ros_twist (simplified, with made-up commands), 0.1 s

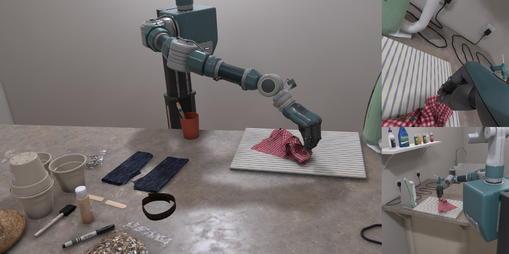R 786 0 977, 12 5 -99, 93 36 13, 0, tips 13 41 125, 21 50 125, 3 48 126, -12 47 121, -28 49 109. Camera 1572 -815 1558, -81 42 -41, 49 86 -10

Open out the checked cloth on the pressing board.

twist: {linear: {x: 0.001, y: -0.002, z: -0.013}, angular: {x: 0.00, y: 0.00, z: 0.00}}
gripper: {position: 0.000}
thumb: {thumb_x: 0.000, thumb_y: 0.000, thumb_z: 0.000}
index: {index_x: 0.000, index_y: 0.000, index_z: 0.000}
middle: {middle_x: 0.000, middle_y: 0.000, middle_z: 0.000}
ring: {ring_x: 0.000, ring_y: 0.000, ring_z: 0.000}
little: {little_x: 0.000, little_y: 0.000, little_z: 0.000}
